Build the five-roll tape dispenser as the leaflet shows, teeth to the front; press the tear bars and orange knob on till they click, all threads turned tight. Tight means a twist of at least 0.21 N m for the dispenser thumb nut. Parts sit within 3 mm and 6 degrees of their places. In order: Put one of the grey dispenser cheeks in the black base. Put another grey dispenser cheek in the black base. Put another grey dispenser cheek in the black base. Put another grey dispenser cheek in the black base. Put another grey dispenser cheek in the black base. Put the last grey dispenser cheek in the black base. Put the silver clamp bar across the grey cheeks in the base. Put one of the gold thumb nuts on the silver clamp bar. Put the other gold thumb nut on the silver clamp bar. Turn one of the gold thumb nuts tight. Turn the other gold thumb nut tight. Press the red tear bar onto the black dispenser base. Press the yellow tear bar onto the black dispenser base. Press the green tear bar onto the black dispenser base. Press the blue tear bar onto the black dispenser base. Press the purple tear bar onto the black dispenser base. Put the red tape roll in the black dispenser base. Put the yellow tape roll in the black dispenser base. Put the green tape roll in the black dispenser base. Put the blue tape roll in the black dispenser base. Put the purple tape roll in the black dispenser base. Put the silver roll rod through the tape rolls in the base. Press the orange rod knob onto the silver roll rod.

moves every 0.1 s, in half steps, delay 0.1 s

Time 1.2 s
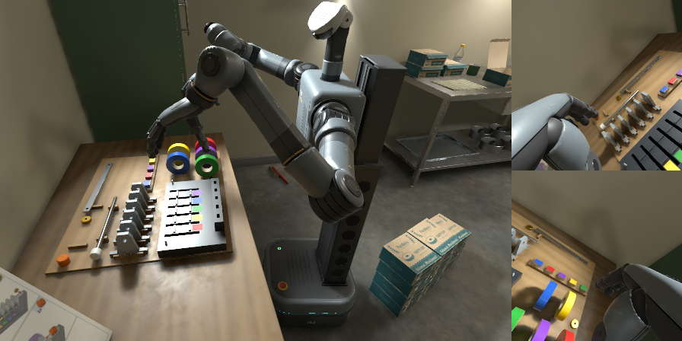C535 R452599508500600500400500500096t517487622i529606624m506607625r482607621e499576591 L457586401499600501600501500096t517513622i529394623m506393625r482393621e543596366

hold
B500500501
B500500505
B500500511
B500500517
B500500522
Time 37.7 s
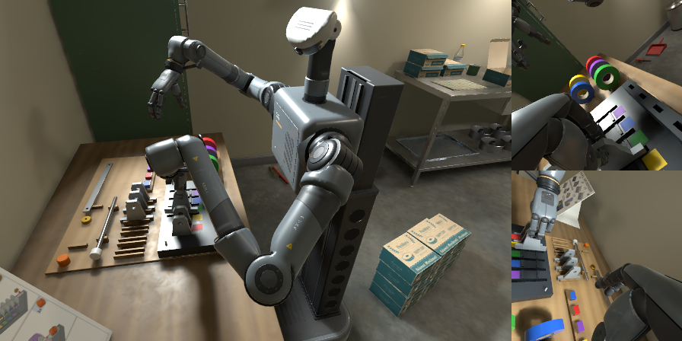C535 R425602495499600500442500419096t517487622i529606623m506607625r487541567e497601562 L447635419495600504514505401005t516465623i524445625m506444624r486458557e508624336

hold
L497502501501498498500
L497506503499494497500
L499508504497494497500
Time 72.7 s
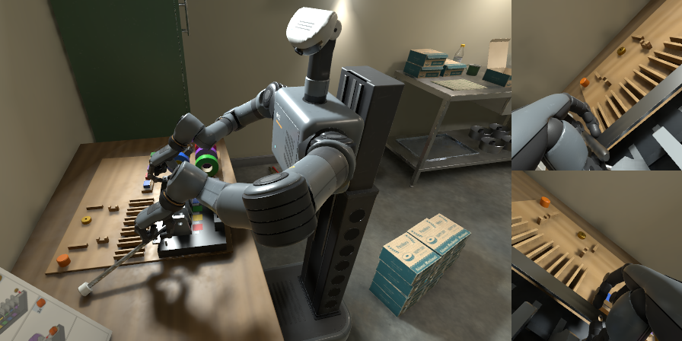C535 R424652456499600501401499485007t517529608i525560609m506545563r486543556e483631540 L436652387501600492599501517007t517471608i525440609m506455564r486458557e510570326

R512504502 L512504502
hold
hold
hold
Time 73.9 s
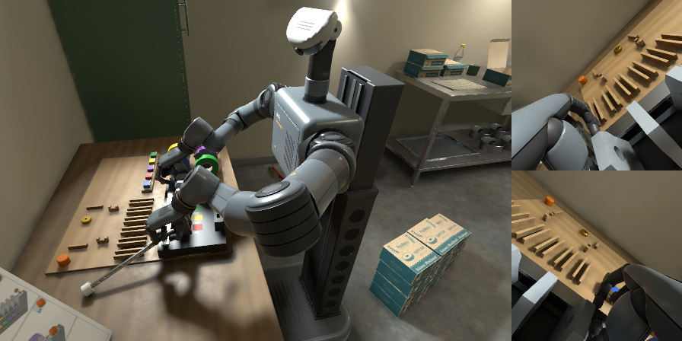C535 R428656458496600500401496484007t517529608i525560609m506545563r486543556e488632543 L440655388497600491599505516007t517471608i525440609m506455564r486458557e511572325

hold
hold
hold
hold
R502496501 L500496500
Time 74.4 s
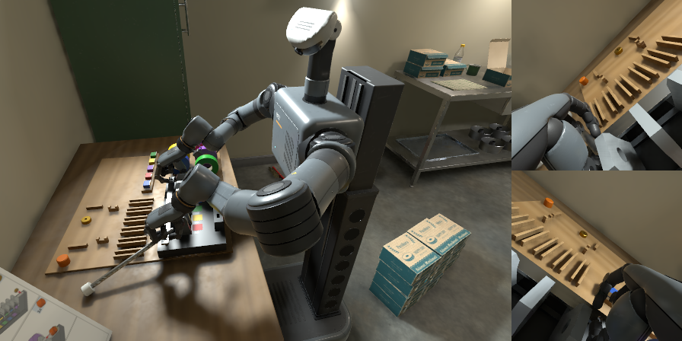C535 R427654457496600500401496484008t517528608i525560609m506545563r486543556e487632543 L440653388497600491599505516007t517471608i525440609m506455564r486458557e511572325

R502494501 L500492500
Lt500488495i499511493m500500499
hold
hold
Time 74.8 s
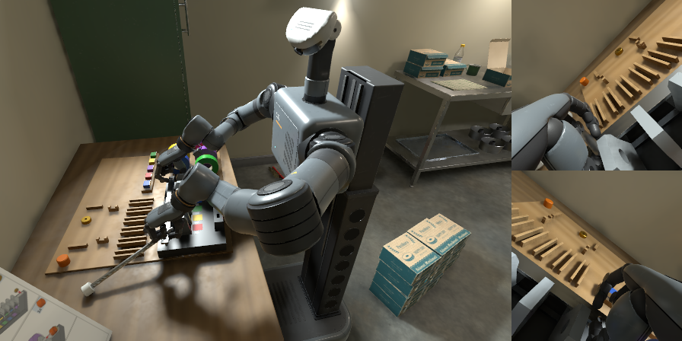C535 R428654457496600500401496484008t517528608i525560609m506545563r486543556e487632543 L440653388497600491599505516007t517471608i525440609m506455564r486458557e511572325

hold
R500500500499498502500 L500500500499502502500
R500504500 L500504500
R500508500 L502508501
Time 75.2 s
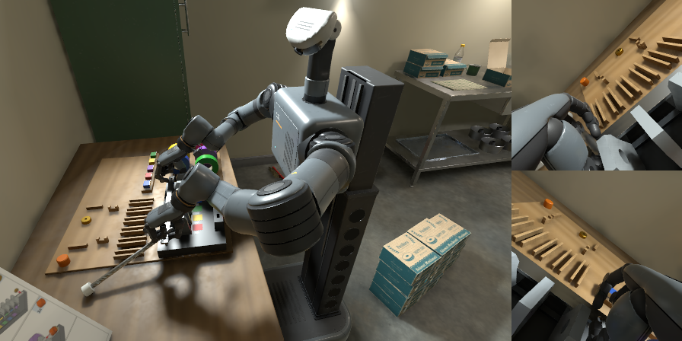C535 R427654457495600499401495484008t517528608i525560609m506545563r486543556e487632543 L439653388496599491599506516007t517471608i525440609m506455563r486458557e511572325

R500510500 L502510501
R500510500 L500510500
R500510500 L500510500
R500510500 L502510501
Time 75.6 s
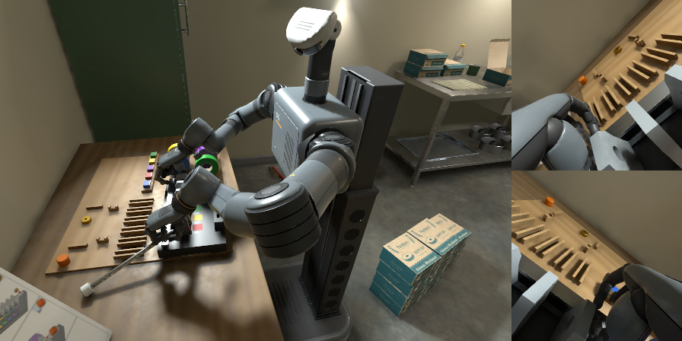C535 R427656457495600499401495484008t517528608i525560609m506545563r486543556e488632543 L439655388496599491599506516007t517471608i525440609m506455563r486458557e511573325

R500510500 L502510501
R500510500 L500510500
R500508500 L500508500
hold
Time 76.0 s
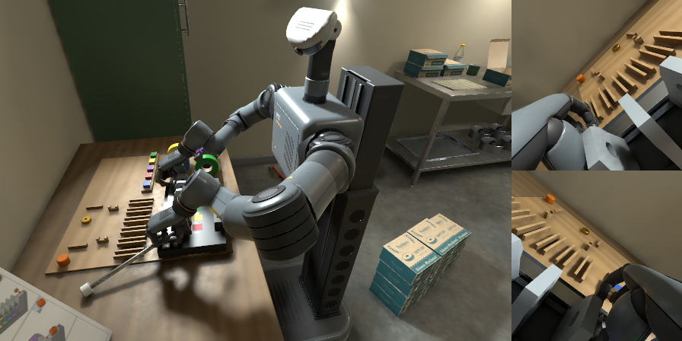C535 R427658457495600499401495484008t517528608i525560609m506545563r486543556e489633543 L439657388496599491599505516007t517471608i525440609m506455563r486458557e510575325

hold
hold
hold
hold
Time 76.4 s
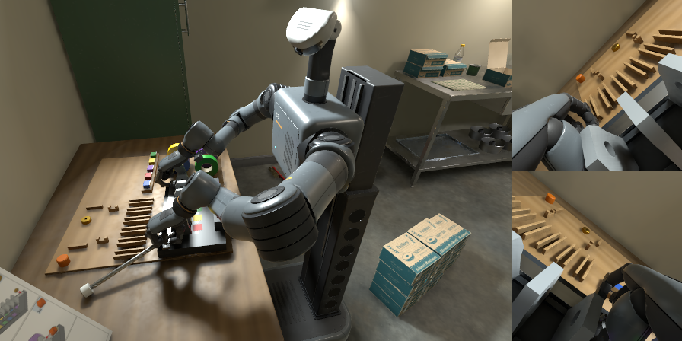C535 R427659458495600499401495484008t517528608i525560609m506545563r486543556e489633543 L439658388496599491599506516008t517471608i525440609m506455563r486458557e510575325

hold
hold
hold
L500500500500500500500t500492497i500508495
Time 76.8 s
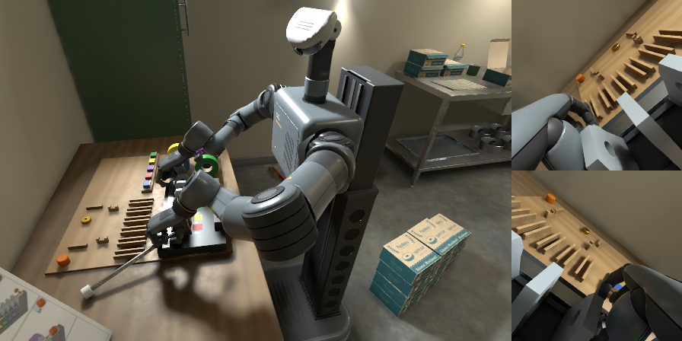C535 R427659458495600499401495484008t517528608i525560609m506545563r486543556e489633543 L439658388496599491599506516007t517471608i525440609m506455563r486458557e510575325

Lt500498499i500503499
Lt500501500i500499500
L500500500500500500500t500502500i500498500
Lt500502500i500497500
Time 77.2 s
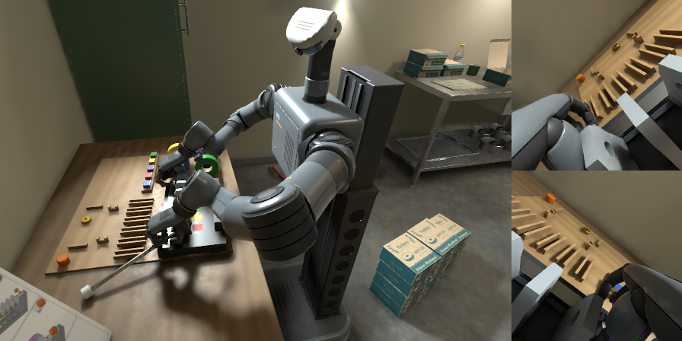C535 R427659458495600499401495484008t517529608i525560609m506545563r486543556e489633543 L439658388496599491598506517009t517472608i525439609m506455563r486458557e510575325

L501500498500502500500t500503500i500497500
Lt500506500i501492500m500501502r500501502
L500500500500500500500t500508500i501490500m500501507r500501505
Lt501504500m500502507r500501505
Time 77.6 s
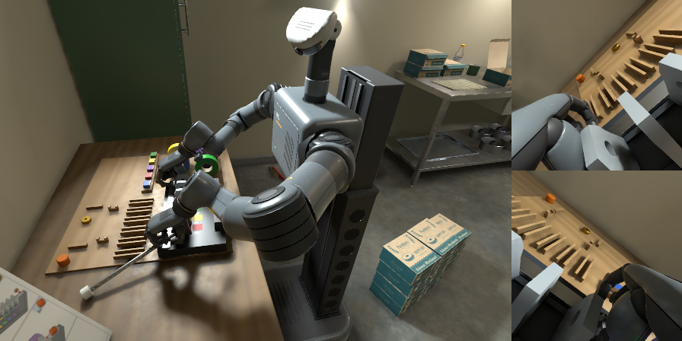C535 R427659457495600500401495484008t517529608i525560609m506545563r486543556e489633543 L439658388496599491599506516016t517477608i526433609m506456564r487458558e510575325

Li500497500m500501507r500501506
Lm500500505r500501505
Lm500499504
Lr500500502
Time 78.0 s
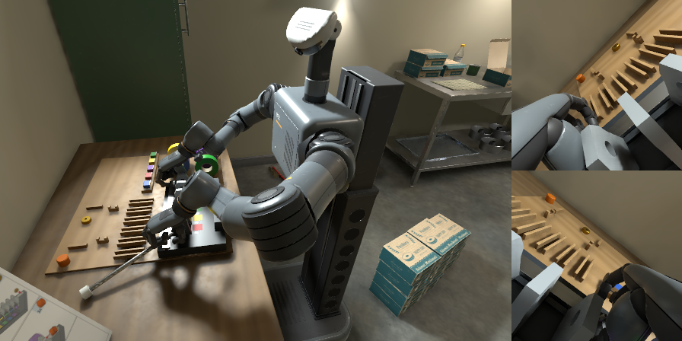C535 R427659458495600500401495484008t517529608i525560609m506545563r486543556e489633543 L439658388496599491598506516021t518480608i526428609m506457573r487460565e510575325

hold
Lm500500501e504512495
Le507530492
Le510536489
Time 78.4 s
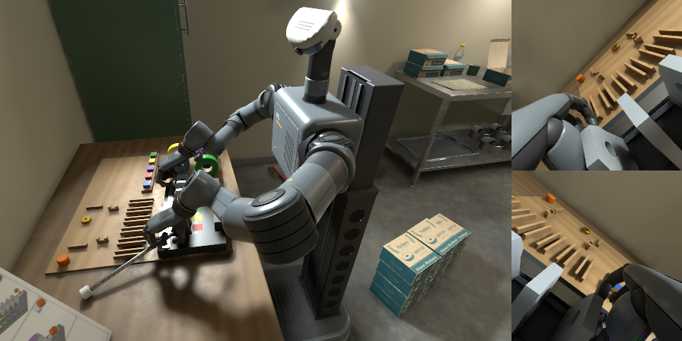C535 R427659458495600499401495484008t517529608i525560609m506545563r486543556e489633543 L439658388496599491599506516021t518480608i526428609m506456575r487460566e510576325

Le512542490
hold
Le506516494
hold
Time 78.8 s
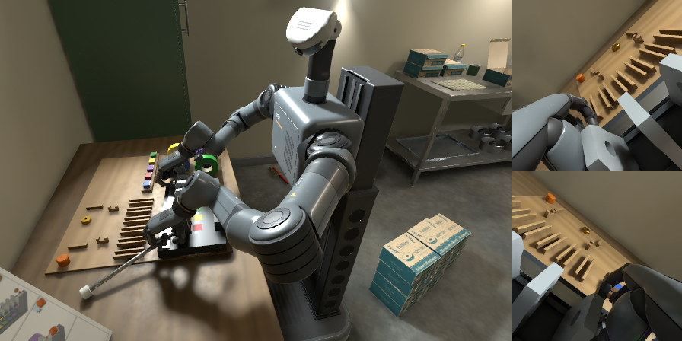C535 R427659457495600500401495484008t517529608i525560609m506545563r486543556e489633543 L439658388496599491598506516021t518480608i526428609m506456575r487460566e512583323

hold
L501496498500506500500
L499492496502514501500
L498492495503524499500
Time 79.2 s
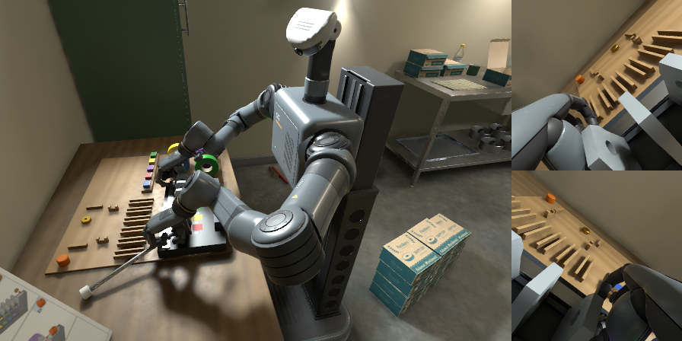C535 R427659458495600499401495484008t517529608i525560609m506545563r486543556e489633543 L439657388496599491599506513021t518480608i526428609m506456575r487460566e513584322

L498498493504532499500
L497500490504534499500
L495500490505534498500
L493500489505534498500
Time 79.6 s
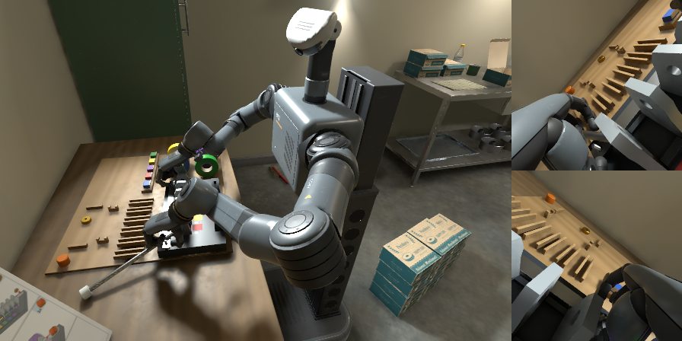C535 R427659457495600500401495484008t517529608i525560610m506545563r486543556e489633543 L439657387495600494599505490021t518480608i526428609m506456575r487460566e520582320

L491500488505534498500
L486502486503532497500
L482502485503532499500t499500500
L477504481504534499500t499500500e494474506
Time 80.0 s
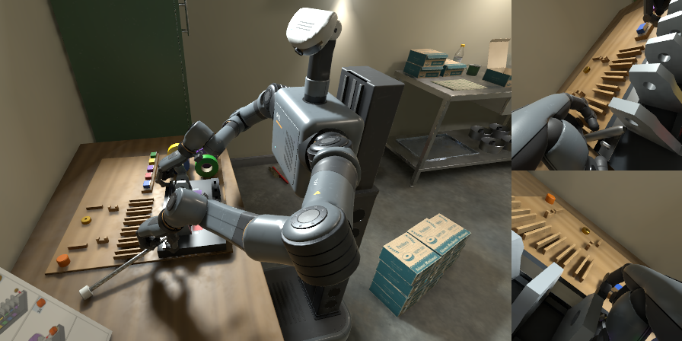C535 R427659457495600500401495484008t517529608i525560610m506545563r486543556e489633543 L436657384496600498594503466021t518480608i526428609m506456575r487460566e524578319

L476506479505534498500e486468510
L471506475503532497500
L465508473503530499500
L463508472502520501500
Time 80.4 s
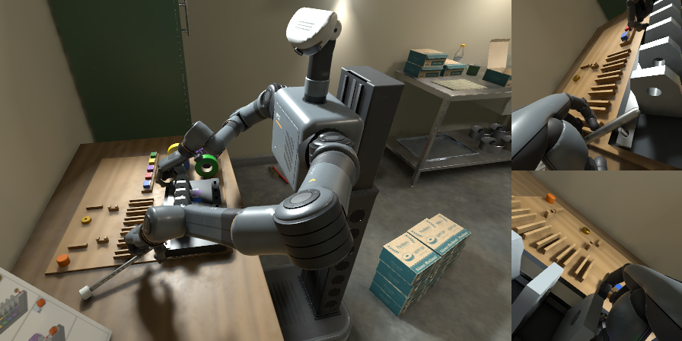C535 R427659457495600500401495484008t517529608i525560610m506545563r486543556e489633543 L429658379497600503581504441021t517480608i526428609m506456575r487460566e519571322

L464510470502510501500
L465512468
L464512470
L469512474
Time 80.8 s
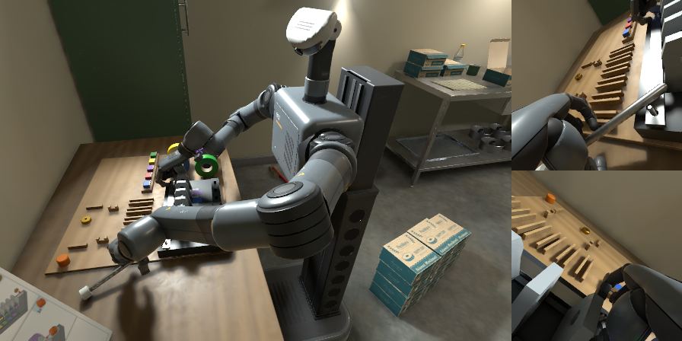C535 R427659457495600500401495484008t517529608i525560610m506545563r486543556e489633543 L422660373497600504578505438021t517480608i526428609m506456575r487460566e515571323

L476508479
L487504489
hold
hold
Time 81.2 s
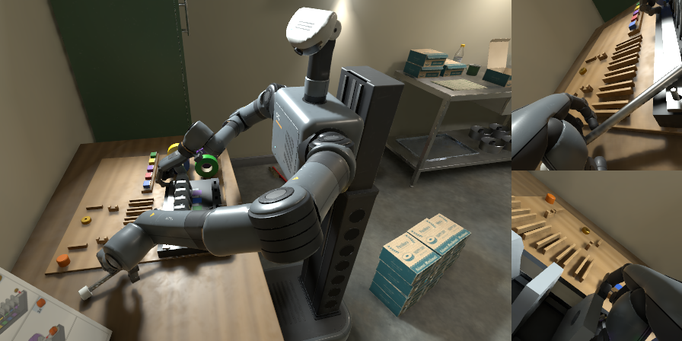C535 R427659457495600500401495484008t517529608i525560610m506545563r486543556e489633543 L418662369497600504578505438021t517480608i526428609m506456575r487460566e512574324

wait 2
Lt500499500i500501500
L497500501t500495500i499506500
L497500503
L496500505i499506500
L496498505t500498500i499506500
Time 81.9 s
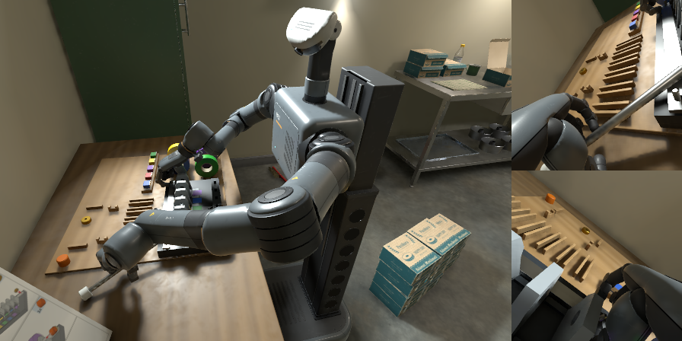C535 R427659457495600500401495484008t517529608i525560610m506545563r486543556e489633543 L417662370497600504578505438014t517476608i526433609m506456575r487460566e511574324

L495498507i499506500
L495500507t500498500i499506500
L495500507t500497500i499506500
L496500505t500496499i499506499e492494505
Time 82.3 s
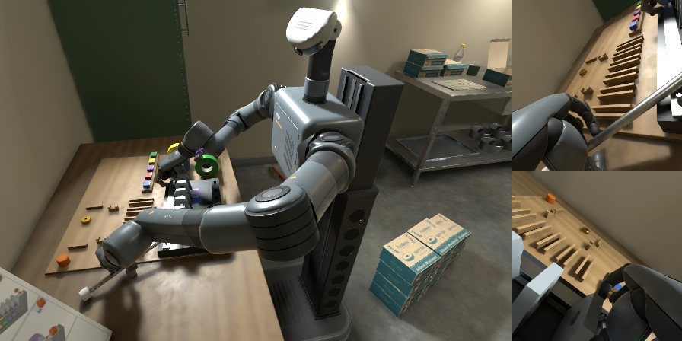C535 R427659457495600500401495484008t517529608i525560610m506545563r486543556e489633543 L416662371497600504578505438009t517474608i525439610m506456575r487460566e510575325

Lt500496499i499506499
L500498500500502500500t500496500i499506500
L500500500500500500500t500501500i500501500
Lt501493497i499507495m500500498r500500499
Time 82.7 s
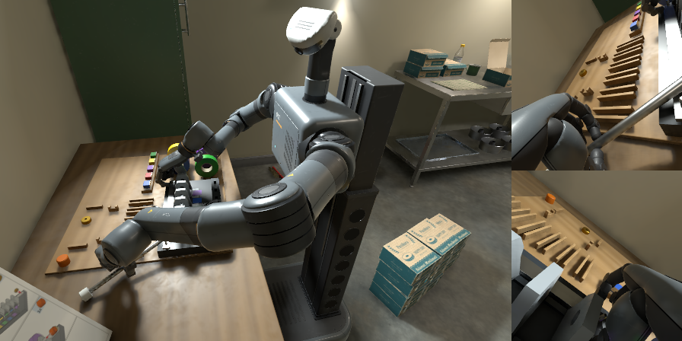C535 R427659458495600500401495484008t517529608i525560610m506545563r486543556e489633543 L416661372497600504578505438002t517470608i525446610m506456575r487460566e509574326

Lt502484492i499514489m500500497r500500497
L500500500500502500500t504478489i499518485
L501494498t504480490i499517487m500500497r500500497
L499488496500500500500t504479490i498519486m500500497r500500497
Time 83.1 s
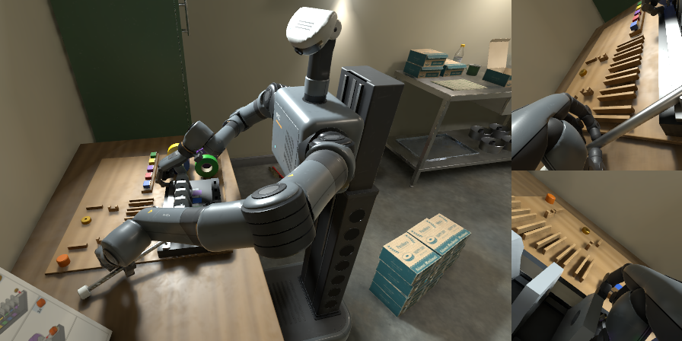C535 R427659457495600499401495484008t517529608i525560610m506545563r486543556e489633543 L416662372497600504578505438000t516468606i524447608m506456572r487459564e509574326

L497480497m500500497
L497474497m500500497r500500497
L497472497m500500497
L498478499m500500497r500499497
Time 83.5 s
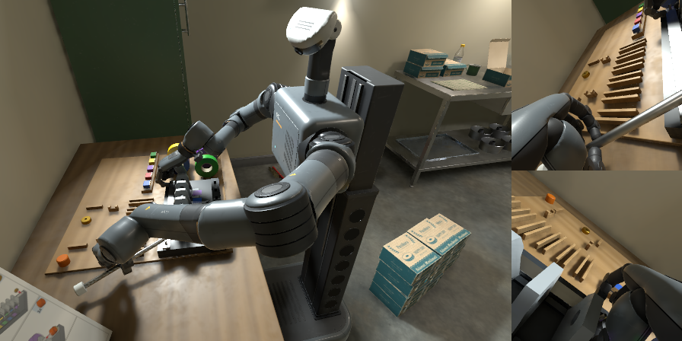C535 R427659458495600499401495484008t517529608i525560610m506545563r486543556e489633543 L415657371497600504578505438000t514466606i524448608m506456568r487459560e511573325

L498488499
Lt510480489m500500497r500499498
hold
hold
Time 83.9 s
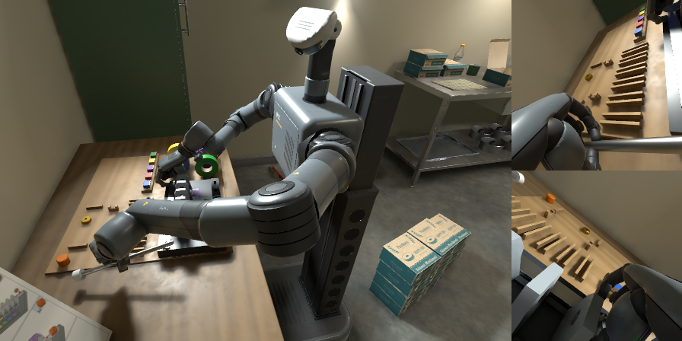C535 R427659457495600500401495484008t517529608i525560610m506545563r486543556e489633543 L415655371497600504578505438000t512466606i524449608m506456566r487458558e511572325

L492488505498492499500m500499499r500499499
L481478510496482501500
L472476518494474500500
L466480524494466500500
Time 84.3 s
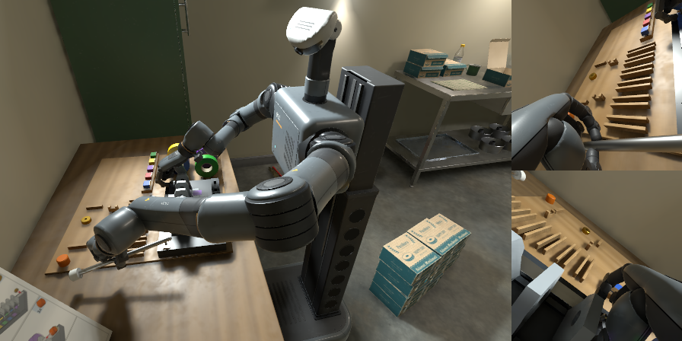C535 R427659457495600500401495484008t517529608i525560610m506545563r486543556e489633543 L413653371497600502582504443000t512466606i524449608m506455563r486457557e510570326

L462488529492462499500e464484529
L461494533491462501500e462498529
L461498533493460502500e460510528
L463498531493460502500e459512530
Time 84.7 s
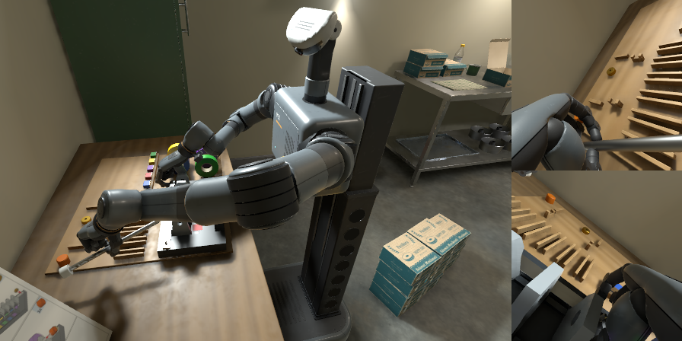C535 R427659457495600500401495484008t517529608i525560610m506545563r486543556e489633543 L404650378498600495595500469000t512466606i524449608m506455563r486457556e500567334

L467500533493462502500t511480488e457510536
L471502534493462502500
L476504536494460500500
L480506537492460499500
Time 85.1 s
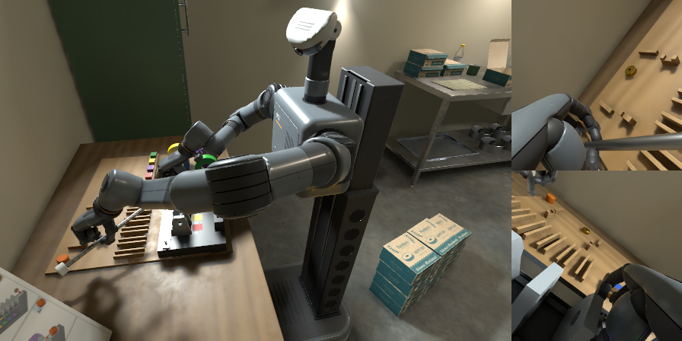C535 R427659457495600500401495484008t517529608i525560610m506545563r486543556e489633543 L398650384500600490600500495000t513466606i524448608m506455563r486457556e493569340

L482508538492462499500
L482506538491462501500
L483508536491462501500
L483508536492462499500e461514573
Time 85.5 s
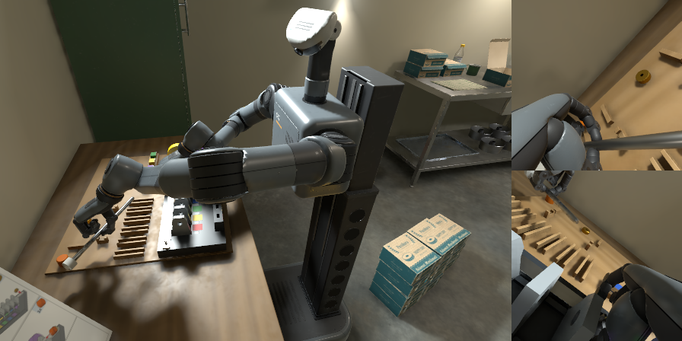C535 R427659457495600500401495484008t517529608i525560610m506545563r486543556e489633543 L394652392504599485597499524000t513466606i524448608m506455563r486457556e484572352

L485510537492462499500e463518578
L485512537491462501500e469524580
L486518538493462502500t512479488e473534582
L490520535494464500500e478536584
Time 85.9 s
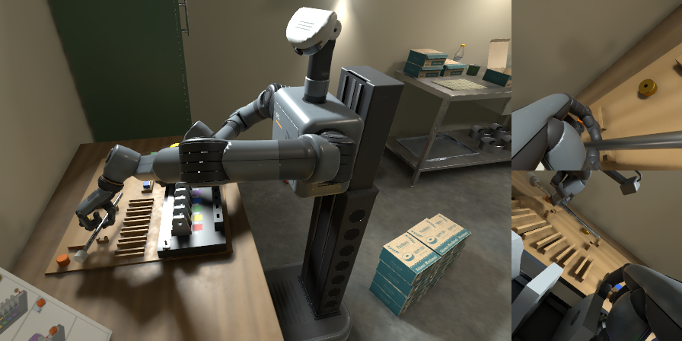C535 R427659458495600500401495484008t517529608i525560610m506545563r486543556e489633543 L390655401510598481584502555000t513466606i524448608m506455563r486457556e474578372

L494518528494472500500e485536571
L497514520494480500500e494530551
L498508510
hold
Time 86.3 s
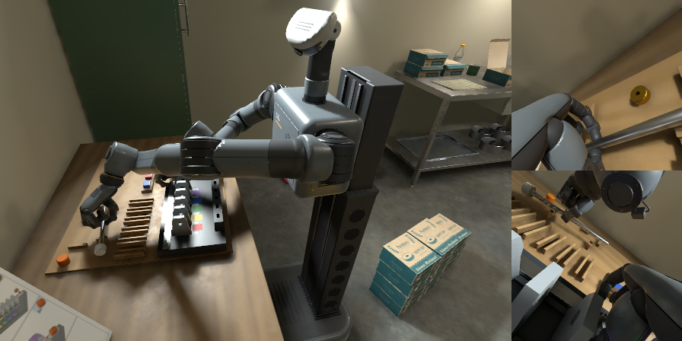C535 R427659458495600500401495484008t517529608i525560610m506545563r486543556e489633543 L389659406514597480572504569000t516467607i524448608m506455563r486457556e473584383

L501500498500500500500
L500498500
hold
hold
